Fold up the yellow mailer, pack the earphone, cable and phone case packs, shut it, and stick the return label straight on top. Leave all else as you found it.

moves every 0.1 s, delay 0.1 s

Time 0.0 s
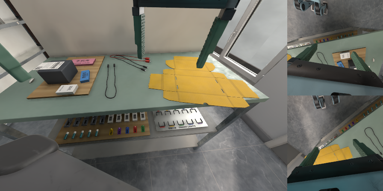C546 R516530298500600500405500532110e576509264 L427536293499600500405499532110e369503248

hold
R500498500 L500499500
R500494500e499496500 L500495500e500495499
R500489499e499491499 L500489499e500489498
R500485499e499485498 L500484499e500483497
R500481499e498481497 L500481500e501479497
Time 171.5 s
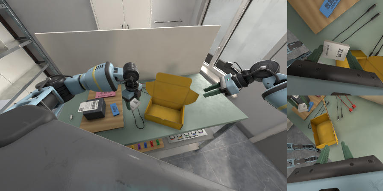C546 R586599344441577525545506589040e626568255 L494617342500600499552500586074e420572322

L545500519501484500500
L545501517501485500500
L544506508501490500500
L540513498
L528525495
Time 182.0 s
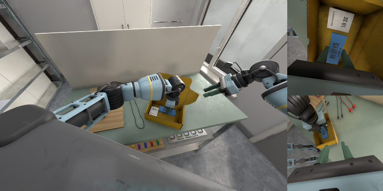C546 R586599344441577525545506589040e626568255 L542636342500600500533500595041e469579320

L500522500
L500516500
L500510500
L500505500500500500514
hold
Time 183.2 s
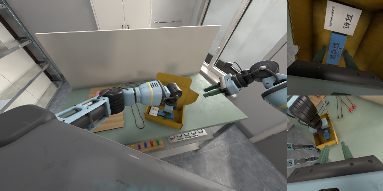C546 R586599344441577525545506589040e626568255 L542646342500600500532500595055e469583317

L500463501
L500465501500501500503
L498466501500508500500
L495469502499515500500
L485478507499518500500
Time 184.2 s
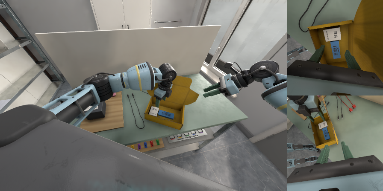C546 R586599344441577525545506589040e626568255 L529621348501600500568500574066e455572325

L469502513499519500500
L469502513500518500500
L469502513500518500500
L469502513500519500505
L469502514500519500500
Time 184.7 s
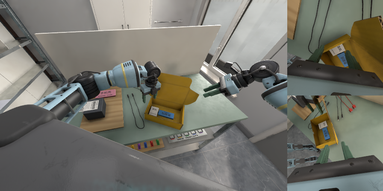C546 R586599344441577525545506589040e626568255 L512622355500600500589500545069e440571326

L468502514499519500503
L468502514499519500500
L469501513500519500503
L469501513500519500500
L469501513500519500500
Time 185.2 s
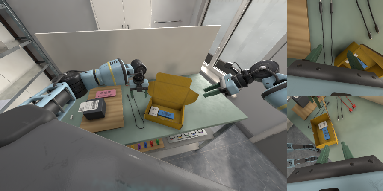C546 R586599344441577525545506589040e626568255 L494623362500600500599500510080e427570325

L469502514500519500500
L469502514499519500505
L469502513499519500500
L469502513500518500503
L469502513500519500500
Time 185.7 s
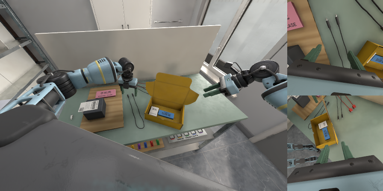C546 R586599344441577525545506589040e626568255 L477624370500600500597500474085e416568323

L468502513500519500500
L469501513500519500500
L469501513499519500505
L469502514499519500500
L469502514500519499503
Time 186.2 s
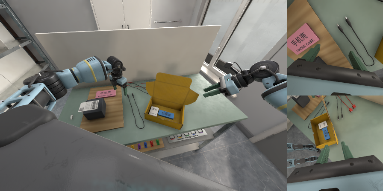C546 R586599344441577525545506589040e626568255 L460625377500600500581500441093e409567320

L469502513500519499500
L468501513500519500503
L469501513500519500500
L470501513500519500500
L470502513500519500500
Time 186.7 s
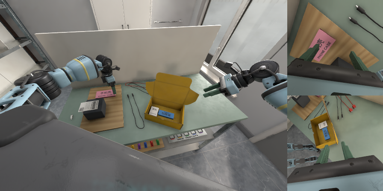C546 R586599344441577525545506589040e626568255 L441626385500600500552500415099e404565318

L468502513500519500505
L469502513500519500500
L471501513500518500500
L483501508500511500500
L494500503
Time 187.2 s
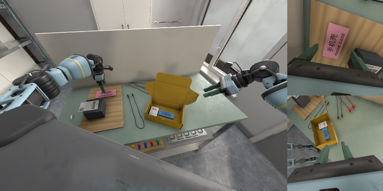C546 R586599344441577525545506589040e626568255 L425627392500600500521500402104e405565318

L500500500
hold
L501502500
L501513500
L502525499500499500500
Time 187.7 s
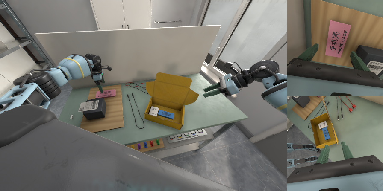C546 R586599344441577525545506589040e626568255 L424627393500600500520500402104e405565318

L502531498500498500500
L502529498
L501523499
L501517499
L500510500
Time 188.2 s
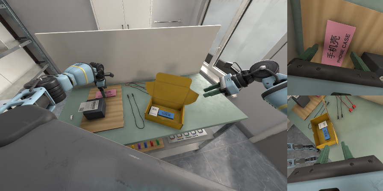C546 R586599344441577525545506589040e626568255 L425642392500600500521500402104e408571318

L500505500
hold
hold
L500500500500500500497
L500500500500500500496
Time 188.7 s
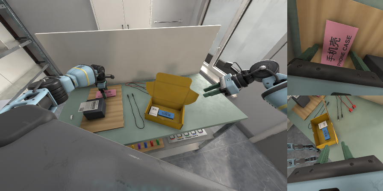C546 R586599344441577525545506589040e626568255 L425644392500600500521500402104e409573318

L500500500500500500497
hold
L500500500500500500497
hold
L500500500500500500497
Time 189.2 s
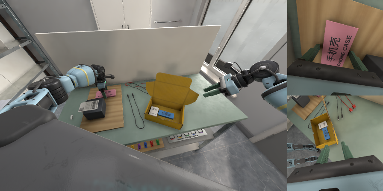C546 R586599344441577525545506589040e626568255 L425644392500600500521500402095e409573318

hold
L500500500500500500497
hold
L500500500500500500497
hold
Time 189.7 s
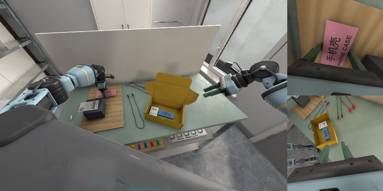C546 R586599344441577525545506589040e626568255 L425644392500600500521500402089e409573318

L500500500500500500497
hold
L500500500500500500497
hold
L500500500500500500497
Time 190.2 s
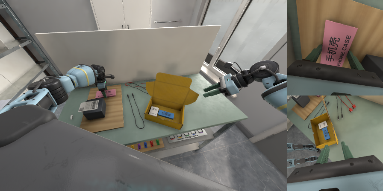C546 R586599344441577525545506589040e626568255 L425644392500600500521500402080e409573318

hold
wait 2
L500490500
L500477500
L500463501500503500500
L501454500500506500500
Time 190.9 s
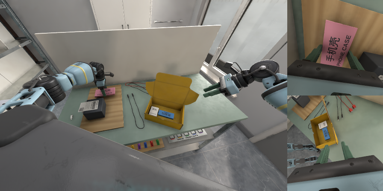C546 R586599344441577525545506589040e626568255 L425635392500600500519500402079e406569318

L508453496499507500500
L517458492499507500500e492480499
L530474486500507500500
L540489481500507500500
L546497478500507500500
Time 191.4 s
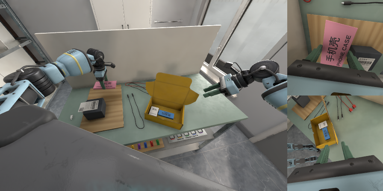C546 R586599344441577525545506589040e626568255 L435618387500600500507500400079e402561317

L546500478499507499500
L546501478499507499500
L547500477500507500500
L546500477500507500500
L545500478500507500500
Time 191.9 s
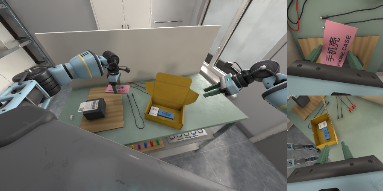C546 R586599344441577525545506589040e626568255 L461617374500600500494500400079e406562319

L545500478500507500500
L546500478499507500500
L546500477499507499500
R499498501500500500497 L547500477500507499500e527500508
R492485508501498500500 L546500478500507500500
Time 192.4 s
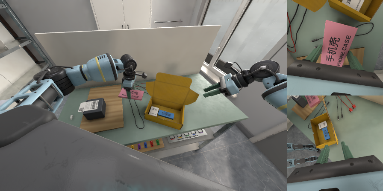C546 R586599344441577525545506589037e626568255 L489617361500600500479500402079e420564325

R484473517502496501497 L546499478500507500500
R478472522502496501500 L545500478500507500500
R474477525502496500497 L546501478500507499500
R471488526503495500500 L548502481
R468498527503495501497 L549504485500501500500
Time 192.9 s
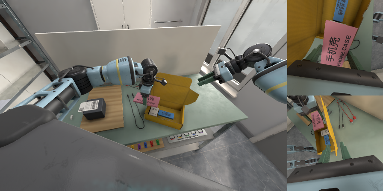C546 R574587356438575523538502593031e614561269 L515618349500600500468500405079e440565327

R467505527502496501500 L549506487
R468506526502496500497 L547508488
R480506516 L535522491
R493502505501500500497 L522535494
L510539497
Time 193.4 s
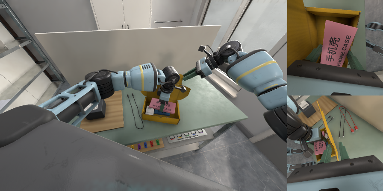C546 R561589366437575521532500595022e600559278 L535626344500600499468499405079e459568325

R501499500500500500497 L503536498
L499528500
R499500500500500500497 L499519500
L500510500
R500500500500500500497 L500505500500500500514
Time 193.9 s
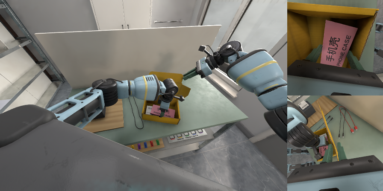C546 R561589366437574521532500595016e600559278 L537641343500600500468500405079e463576322

L500501500
R500500500500500500497
hold
R500500500500500500497 L500500500
hold
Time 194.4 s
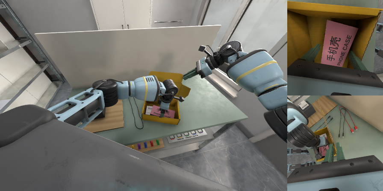C546 R561589366437574521532500595005e600559278 L536641343500600500468500405093e463576322

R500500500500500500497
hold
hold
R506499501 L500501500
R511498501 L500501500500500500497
